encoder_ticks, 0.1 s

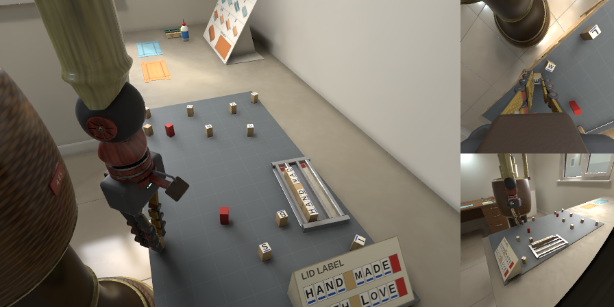R joints 14 16 66 99 -2 -1 -158, 352 -77 57, 0 0 -100, 55 84 0, 17. Torso joints 412. Camera 443 -407 522, 14 75 -65, 98 -20 -2
2202,2229,2797,3170,2022,2042,251,17,412

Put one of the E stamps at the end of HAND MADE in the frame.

2200,2186,2766,3218,2034,2068,253,14,413
